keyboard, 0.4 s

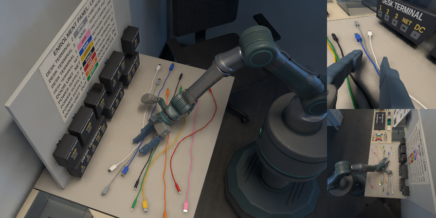R -120 1234 694, -74 56 -37, -38 10 92, 48. Base. Camera 1254, -1 82 57, 100 1 0

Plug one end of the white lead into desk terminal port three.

> a16 r21 s21 i1 q4 j6
